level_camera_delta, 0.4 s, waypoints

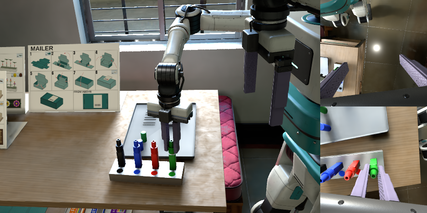R -9 695 924, -1 100 1, 91 1 -42, 21. L 188 391 661, 0 100 0, 16 0 -99, 128. Base. Camera 1591, -3 51 86, 100 7 0

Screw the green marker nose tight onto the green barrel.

R499500500500582500479
